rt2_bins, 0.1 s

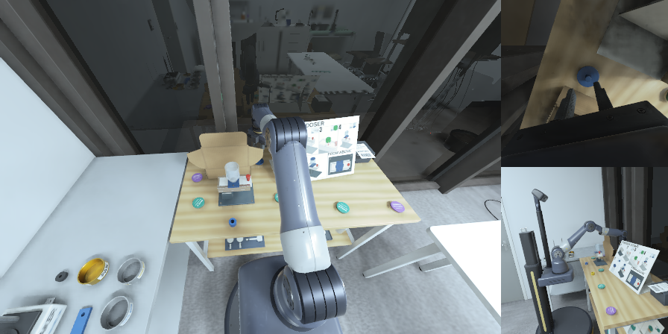R 689 45 890, 0 0 -100, -71 -71 0, 36. Base. Camera 21 147 1497, 67 -6 -74, -9 -100 0

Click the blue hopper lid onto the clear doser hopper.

0 126 128 122 128 128 128 171 128 128 128
